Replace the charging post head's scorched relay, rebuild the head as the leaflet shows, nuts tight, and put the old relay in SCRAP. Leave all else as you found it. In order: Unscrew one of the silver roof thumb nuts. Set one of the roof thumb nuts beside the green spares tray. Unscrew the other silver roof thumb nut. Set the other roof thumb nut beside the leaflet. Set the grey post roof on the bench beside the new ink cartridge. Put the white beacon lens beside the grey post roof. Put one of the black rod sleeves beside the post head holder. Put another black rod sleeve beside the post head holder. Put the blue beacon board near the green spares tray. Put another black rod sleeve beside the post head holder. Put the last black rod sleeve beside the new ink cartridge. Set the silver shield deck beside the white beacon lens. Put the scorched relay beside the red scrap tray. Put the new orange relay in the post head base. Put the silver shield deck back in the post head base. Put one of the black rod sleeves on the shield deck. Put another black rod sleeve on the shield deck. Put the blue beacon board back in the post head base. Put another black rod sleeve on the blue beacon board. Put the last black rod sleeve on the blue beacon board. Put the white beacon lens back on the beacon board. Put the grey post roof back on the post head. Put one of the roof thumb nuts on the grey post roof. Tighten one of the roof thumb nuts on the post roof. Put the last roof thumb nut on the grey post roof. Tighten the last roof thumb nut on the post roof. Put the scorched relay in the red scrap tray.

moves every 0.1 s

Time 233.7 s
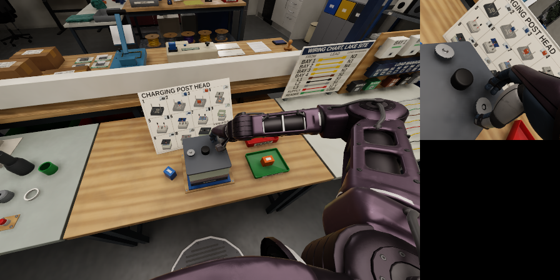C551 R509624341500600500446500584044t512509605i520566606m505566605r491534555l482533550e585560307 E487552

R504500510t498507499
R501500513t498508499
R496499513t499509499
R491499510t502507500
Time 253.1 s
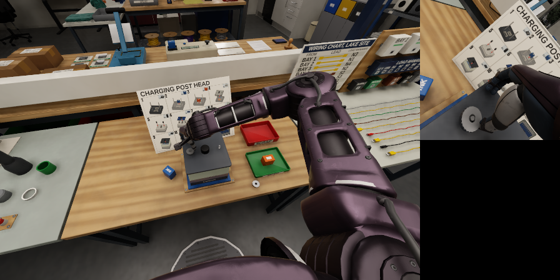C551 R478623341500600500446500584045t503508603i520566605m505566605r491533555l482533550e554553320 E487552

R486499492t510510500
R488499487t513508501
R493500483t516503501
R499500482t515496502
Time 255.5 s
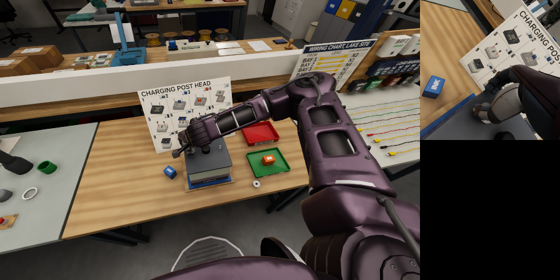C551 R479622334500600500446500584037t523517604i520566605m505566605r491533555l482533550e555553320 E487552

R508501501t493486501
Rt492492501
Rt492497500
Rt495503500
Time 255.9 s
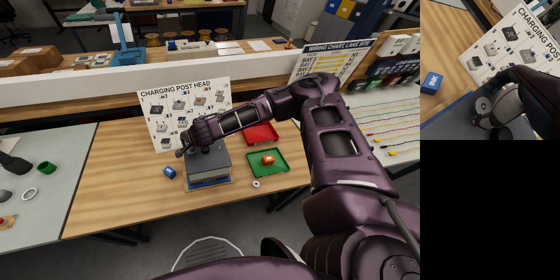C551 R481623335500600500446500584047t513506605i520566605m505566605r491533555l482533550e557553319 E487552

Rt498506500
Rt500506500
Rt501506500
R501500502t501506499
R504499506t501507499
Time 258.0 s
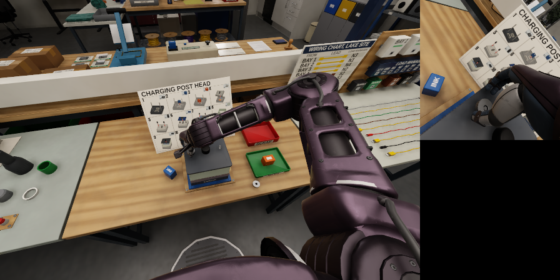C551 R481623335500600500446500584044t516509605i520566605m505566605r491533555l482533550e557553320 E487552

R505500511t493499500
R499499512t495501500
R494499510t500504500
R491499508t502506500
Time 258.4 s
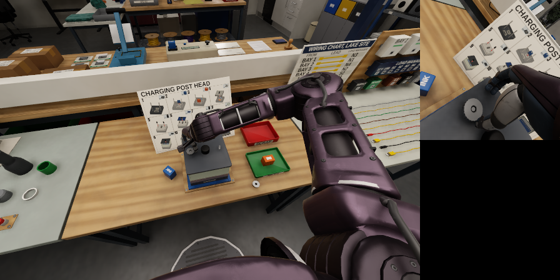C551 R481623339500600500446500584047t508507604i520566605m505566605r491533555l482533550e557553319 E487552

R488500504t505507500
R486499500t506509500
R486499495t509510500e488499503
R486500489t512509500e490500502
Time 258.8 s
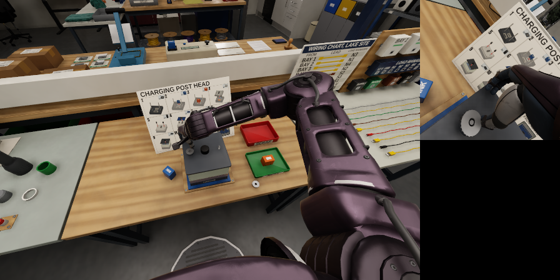C551 R477623341500600500446500584037t505516603i520566605m505566605r491533555l482533550e553553320 E487552

R491500485t513502501e495502501
R498500484t509496501e499502501
R505500487t504495501e504501500
R509500490t501494501e508501499
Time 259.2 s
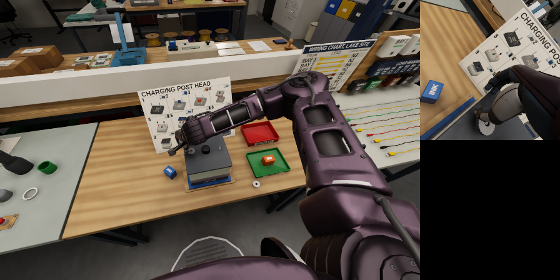C551 R476623336500600500446500584035t518519604i520566605m505566605r491533555l482533550e553553320 E487552

R512501490t497495501e512501498
R515501489t495495501e515500497
R513500491t493497500
R506500495t496499500
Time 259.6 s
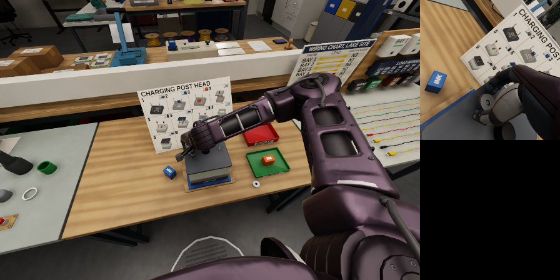C551 R481623332500600500446500584040t516513605i520566605m505566605r491533555l482533550e558553319 E487552

hold
Rt499501500
Rt499502500i500499500m500499500
Rt499505500i500495500m500495500
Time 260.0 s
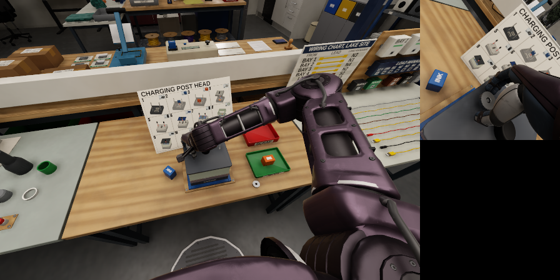C551 R482623331500600500446500584041t513512605i520565605m505566605r491533555l482533550e558553319 E487552

Rt500506500
Ri500495500m500495500
Rt500505500i500494500m500495500
Rt500505500i500495500m500495500
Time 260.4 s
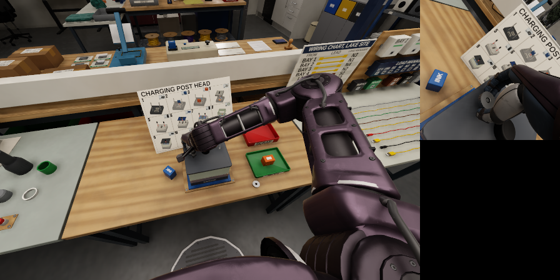C551 R482623331500600500446500584029t513518605i520559606m505560605r491533555l482533550e558553319 E487552

Rt500505500i500494500m500499500
Ri500500499
Rt500505499i500497499m500497499l501500499
Rt501509497i499495498m500494498r500501498l501500498
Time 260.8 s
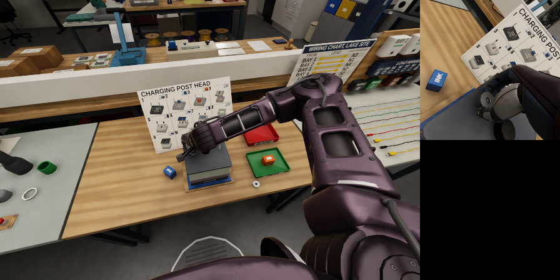C551 R482623331500600500446500584026t513521605i520558605m505560606r491533555l482533550e558553319 E487552

Ri499494499r500500497
Rt501509498i499493499m500494498l501500498
R499500500r500500498l501500498
R499500500500485499500r500500498l501500498
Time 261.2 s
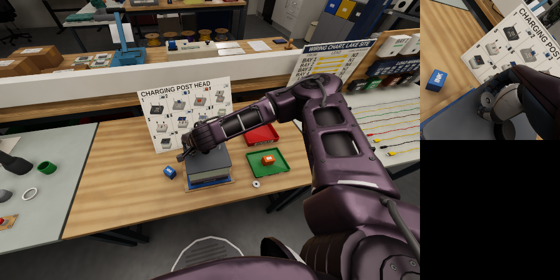C551 R482623331500600500446500584024t513522604i520557605m506559605r491533553l482533548e558554319 E487552

R500500499500463499500i499495499r500500498l500500498e512482496
R501500499500458500500
R501499499500468500500t501512497i499494499r500500498l500500498
R500500499500476500500i499493498m499494498r500500498
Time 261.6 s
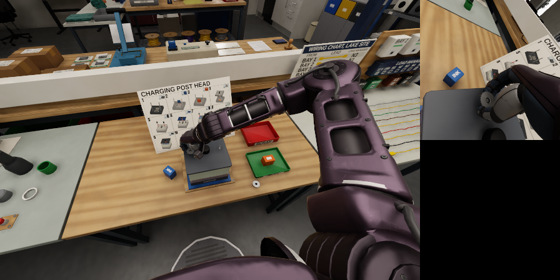C551 R482623332501600500412501547024t513522605i520557606m506558605r492533551l482533546e561545318 E487552

R499500499499478500500t500513497l500501498
R499500497499477500500r500501498
R500494500500483500500m500493498e466458496
R500485502501494500500l500501499e487473494
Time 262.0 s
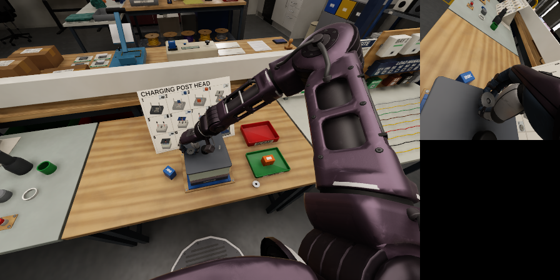C551 R482623331501600499402501520023t512522605i520557605m505558605r492534548l482534544e550531317 E487552

R507477505501503500500t502511498i499494499m500494499r500501499e516491494
R521473513500509500500t500513497l500501499e541499491
R533477522500513500500t500509498i500495499m500496499r500501499e550509489
R539484527500515500500r500501500e552518487
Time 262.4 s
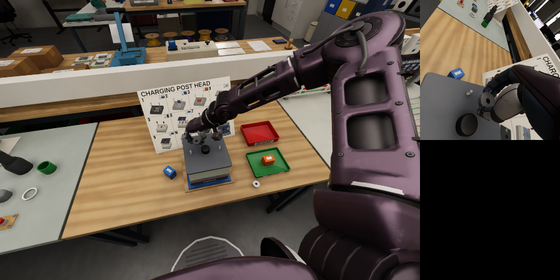C551 R490612338500600500404500529023t513522605i520557606m505558606r492535547l482535543e563530314 E487552

R542492530500516500500m500495498e546525487
R543499531500517500500e541529486
R543507531500517500500e535531486
R542514530500516500500e524525489
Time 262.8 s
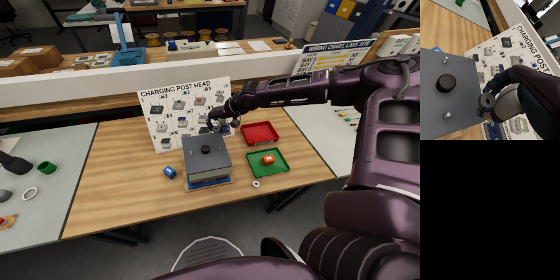C551 R507611349500600500413500549024t512521605i520556605m505558605r492535547l482535543e581542308 E487552

R539521528500516500500e514519493
R536529525501516499500t501511497i499495499e508517496
R529536521501516499500t502512496i499494498m500494498e504524499
R523544517501516500500t502514496r500501499
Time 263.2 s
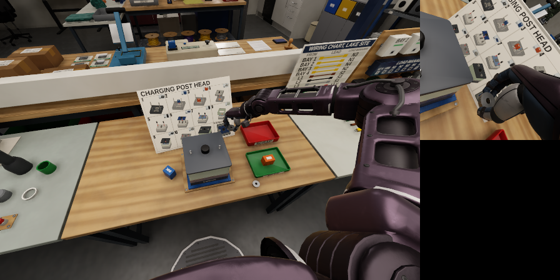C551 R523621361500600500427500568023t512521605i520556606m505558605r492535547l482535543e585550306 E487552

R516549511501515500500
R508552506501515500500t501513497
R502551502501511500500
R499547500501505500500
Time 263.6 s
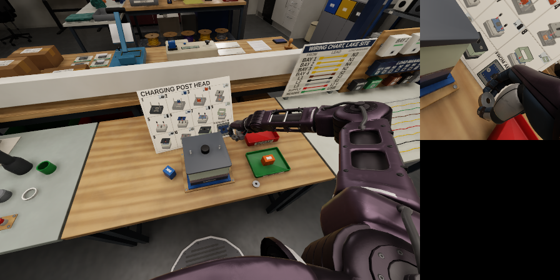C551 R530646366500600500445500583023t513522604i520556605m505558605r492536547l482535543e582564308 E487552

R498538499
R498527498
R498515499
R498506499t501511498
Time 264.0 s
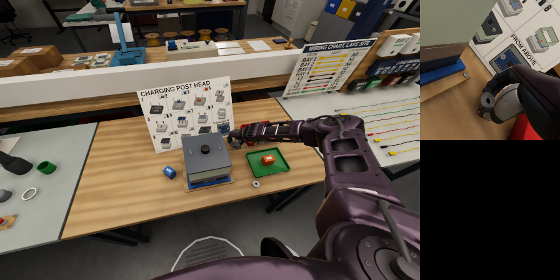C551 R530658366500600500446500584023t513521604i520556605m505558605r492536547l482535543e578573308 E487552

R498501499500500500500t501509498i499495499m500495499
hold
Rm500496499
Rr500500501
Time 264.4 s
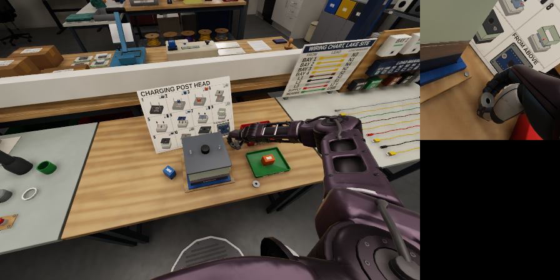C551 R530659366500600500446500584024t513521605i520556605m505558606r492536547l482535543e578573308 E487552

Rt500505499i499498499m500498499r499500500
R499500499t500501500i501500500m500499500r500500499
Rt500498500i500502500m500502500r500500499
Rt500496500i500504500m500504500
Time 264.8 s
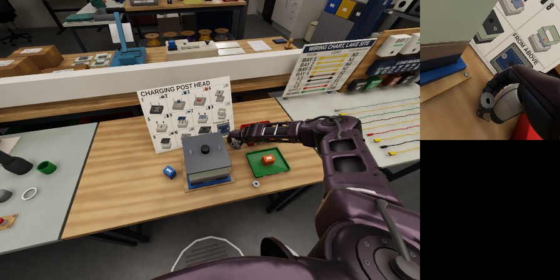C551 R530659366500600500446500584026t513520605i521557605m505558606r492536546l481535543e577573308 E487552

R499490498t500490500i500511500m500511500r500500501l500500501
R499474499t500488500i500512500m500512500r500499503l501498503
R499459498500501500500t500491500m500508500r500498506l500499503e513474498
R498451496500503500500t500496500r500499504l501498504e515470496
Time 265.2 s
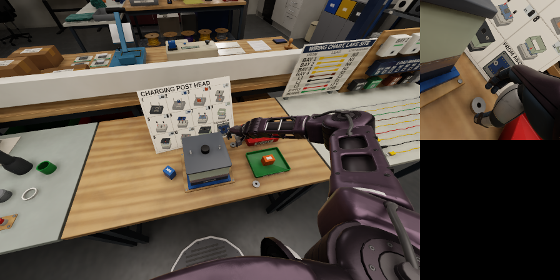C551 R530649366500600500446500584048t513509605i520569605m505570606r492535549l482534545e581567307 E487552

R493447493500505500500l500499504
R486447488500506500500r500499503
R479452481500507500500l500500502
R473458474499507500500r500499503
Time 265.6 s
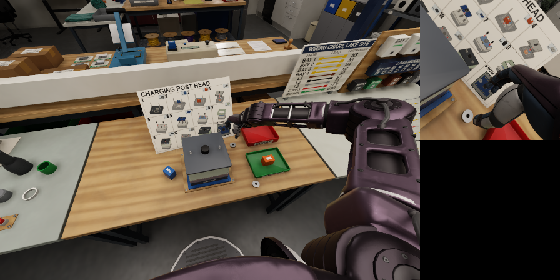C551 R524628361500600501454499589050t512508605i520570605m505570606r492534553l482533549e586558305 E487552

R467466470499507499500l501500501
R463474466500507499500e488489510
R460482464500507500500
R459488462499507500500
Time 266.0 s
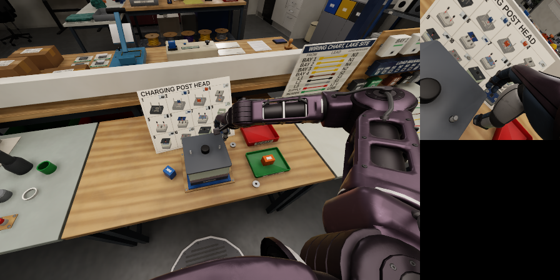C551 R512617350500600501462499593050t512508605i520570605m505570606r492533555l482533550e582554309 E487552

R462496465499506500500
R467505470500505500500e466499518
R478507480500504500500e473495513
R489503490e487497506
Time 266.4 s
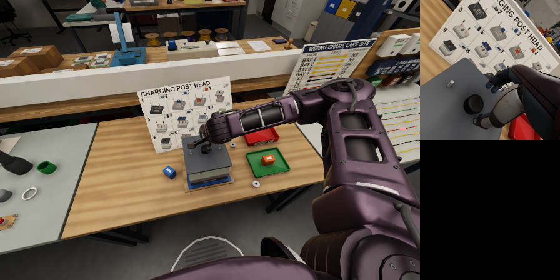C551 R497616335500600501471500596050t512508605i520570605m505570606r492533555l482533550e569553315 E487552

Re497499501
hold
R500500499
R499505498t500503500i500495500m500495500
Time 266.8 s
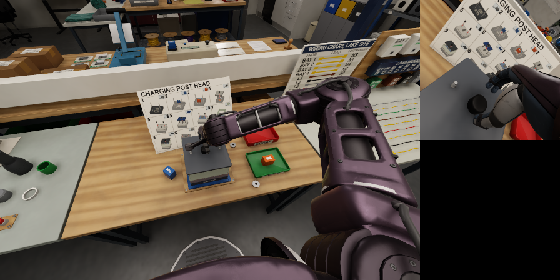C551 R496617335500600500472500596050t512508605i520570605m505570606r492533555l482533550e568553316 E487552

R500512498e497501502
R501516498t500504500i500495500m500494500e496499502
R500515498t500504500i500495500m500494500e497502502
R500511499t500504500i500495500m500494500
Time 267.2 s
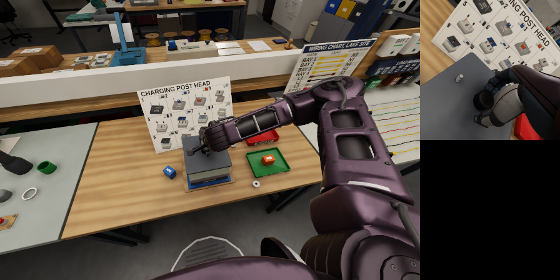C551 R497622334500600500472500596040t513512605i520565605m505564606r492533555l482533550e567553316 E487552

R500506499t500504500i500495500m500497500
Rt500504500i499500500m500500499
R499501498t500505500
Rt500506500
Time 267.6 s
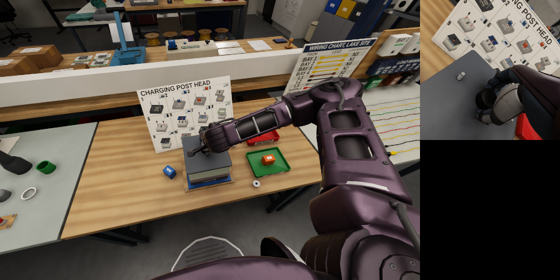C551 R497623334500600500472500596035t513516605i520564605m505563605r492533555l482533550e567554316 E487552

hold
Rt500506499
Rt500507499
hold
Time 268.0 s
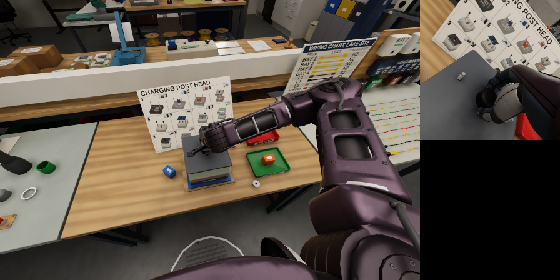C551 R497623334500600500472500596031t513521605i520564605m505564605r492533555l482533550e567554316 E487552

Rt500500499
Rt501512497i500493499m500494499r500500499l500500499
Rt502523491i499486497m500488496r500500498l500500498
R499496499t504532486i498482495m500484494
R499487499i498483496r500500497l501500498
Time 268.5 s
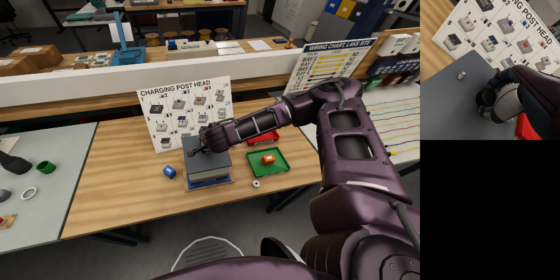C551 R497623334500600500472500596026t513524604i520562605m505562605r492533553l482533548e567554316 E487552

R498473499m499484495l501500498
R498459498500499500500r500500498e505472497
R488455495500497500500r500500498l500500498e493462499
R471465490500493500500i498482495r500500498l500500498e476466504
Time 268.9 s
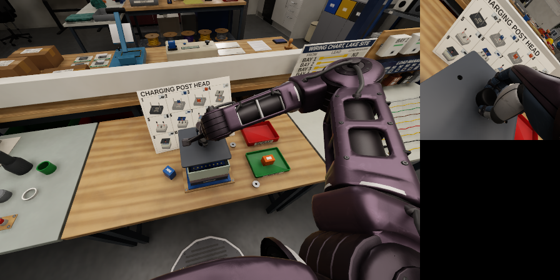C551 R493608333500600500469500595025t513524604i520562605m504561605r492533551l483533546e566544316 E487552

R457480486500491500500e463481508
R450492484500490500500r500501498l500501498e458494510
R450502483500490500500e455503509
R451508483501490500500e455507507
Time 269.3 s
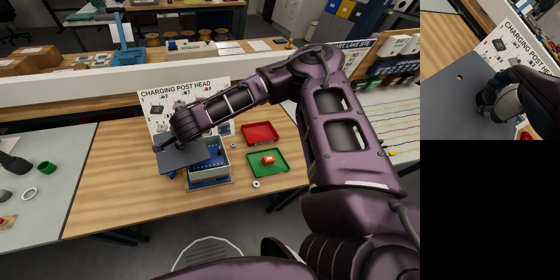C551 R473607326501600499455501589025t513524604i520562605m504561605r492534549l482534544e549540319 E487552

R452512482501490501500e455511504
R452515483500489501500m501485494r499501499l500501499e456513501
R454518484500489500500e458520499
R455522484500490500500
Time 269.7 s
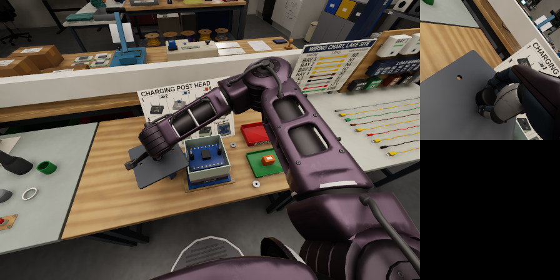C551 R453615320501600499442501581025t513524604i521562605m505561605r491535548l482535543e530547320 E487552

R457525485501490501500
R459528486501490501500
R462532487500490501500t502530486r500501499e470534490
R466537488500490501500e478547488
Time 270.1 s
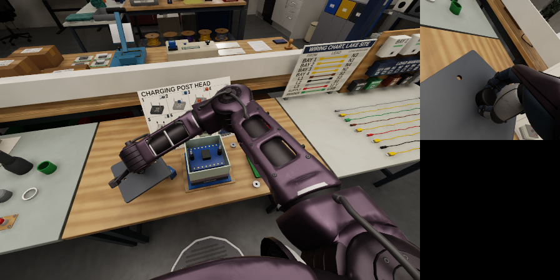C551 R438627315501600499432501573025t513524604i521562605m505561605r491535547l482535543e515559317 E487552

R473541490501490501500e486557485
R480545492501490501500e494558482
R488546495500491501500e498555480
R496542498500495501500e503546481
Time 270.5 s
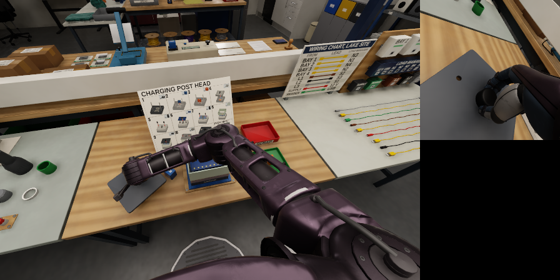C551 R428646311501600499422501562025t512524604i521562605m505561605r491536547l482535543e511582309 E487552

R500535499501498501500e504538482
R501524499e504528485
R502514499e503518490
hold
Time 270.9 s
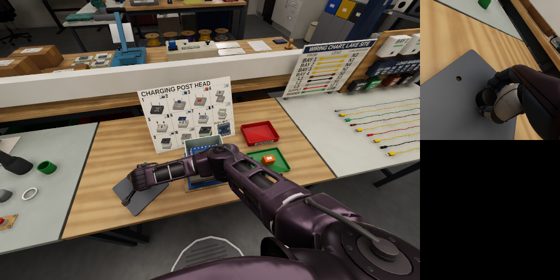C551 R428657311500600500421500561025t512524604i521562605m505561605r491536547l482535543e512595303 E487552

Rt505530486
R501500499
hold
R501502499t503523491i498488496m500487496l500501500
Rt502511498i498502499m500496498r500498502l500500501
Rt501482503i500525497m500517499r499501526l502496511
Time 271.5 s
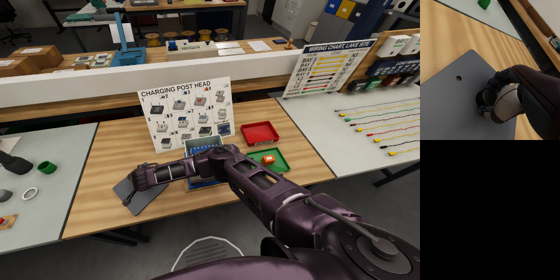C551 R428657312500600500421500561026t512524604i521563605m505562605r491535547l482535543e512595303 E487552

Rt501454492i500540490m499537493r497530549l500506535
Rt500449487i498543485m499545487r495568542l495539544
Rt501460485r499577516l489571520
Rt500480488m499516492l492567495
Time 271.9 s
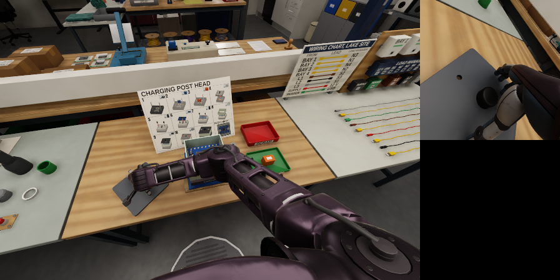C551 R428658311500600500421500561081t512477596i519607592m504604595r488590598l478566589e512595303 E487552

Rt501492493m499506496l496539481
hold
R500491500t500504503i500495504m500496504r500495504l502498502e502500501
R501477500500502500500m500496504r500495504e506499503
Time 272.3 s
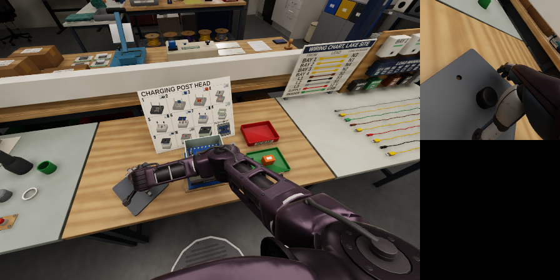C551 R428657312500600500421500561081t513470590i518609590m503609592r490610588l474604571e513595303 E487552

R509465503500505500500i500495504m500495504r500495504e512494509
R521459507500508499500t500502502i500496503m500497502r500497503e519484518
R532459510500510499500e526480521
R538462513500511500500t500501501e531475522
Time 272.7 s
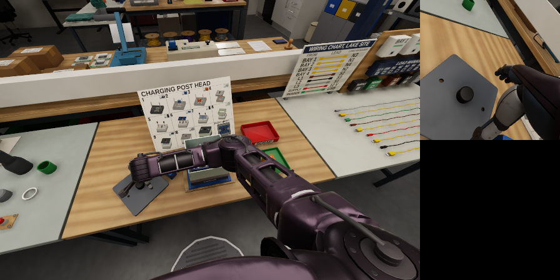C551 R436640314500600500428500569081t513474594i518603595m503604596r490605593l476600576e521590310 E487552

R540467514500512500500t500503501i500497502m500498501e531466523
R543470515500512499500t499500500i500501500m500499500e531456523
R545472515499512499500t500505503i500497502m500498501e532450520
R546473515499511499500t500512506i500493503m500496501e534449515
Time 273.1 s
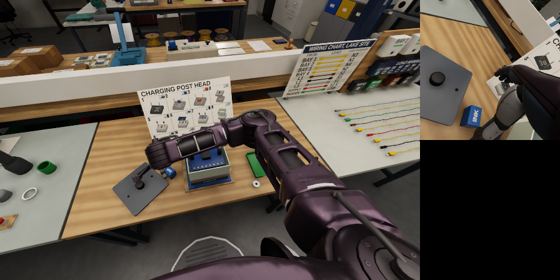C551 R452629320500600501439499579081t513476595i518602596m503603597r490604594l476600576e534573319 E487552

R547475516500511499500t500499500i500501499m500501500e533451509
R547478516500512499500e533452504
R549481516499512499500
R550484516499512499500
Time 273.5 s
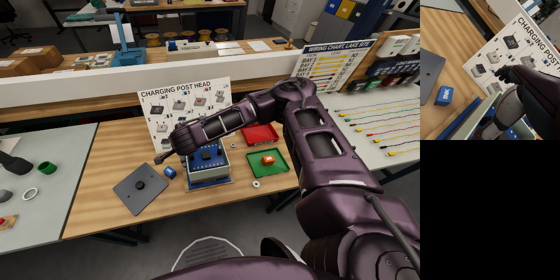C551 R475618328500600500455500589081t513476596i518603596m503603597r490604594l476600576e550556321 E487552

R550491517500512499500t500499499
R547502516500512500500
R536519512500509500500
R517538505500505499500e503505499
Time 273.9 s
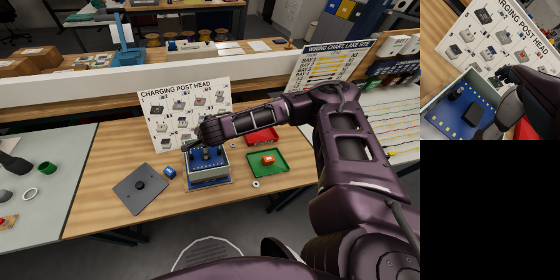C551 R492617335499600500469500595081t513476595i518603595m503604597r490604594l476600576e567557316 E487552

R505547502500503499500e490511503
R499543500e491519502
R499531499
R500513498
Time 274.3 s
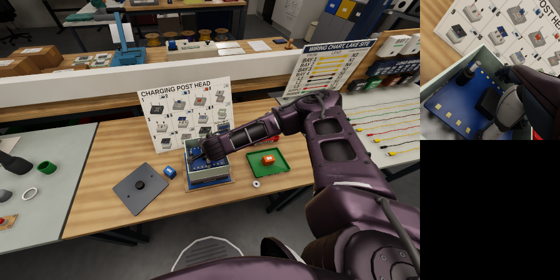C551 R495636335500600500473500596081t513476595i518603595m503603597r490604594l476600576e563563317 E487552

hold
hold
hold
hold
R500500500t500496497i500506495m500506495r500506495l499505495
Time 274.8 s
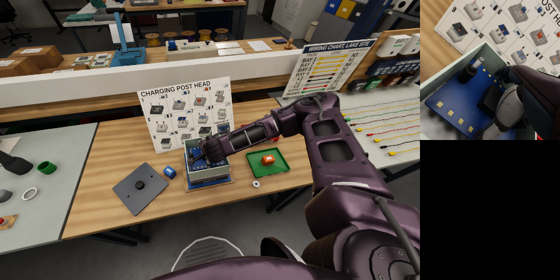C551 R495637335500600500473500596081t513476595i518603595m503604597r490604594l476600576e563563317 E487552

R500500500501499500500t500494494i500507494m500507494r500507494l499506494
Rt500494495i500506495
R499500500t500496496m500507495
Rt500496496m500507495r500502498
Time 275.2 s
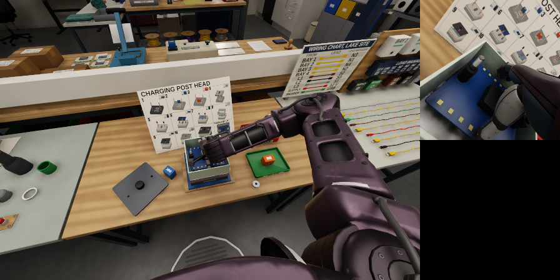C551 R496638335500600501472499596081t513472592i518610590m503606593r490609589l475604571e563564317 E487552

R499499500m500508495
R499494500t500495495m500508495r500503498
R499488500t500494494m500509494
R499481500t500493494m500509494r499503498
R498475500t501492493m500509494
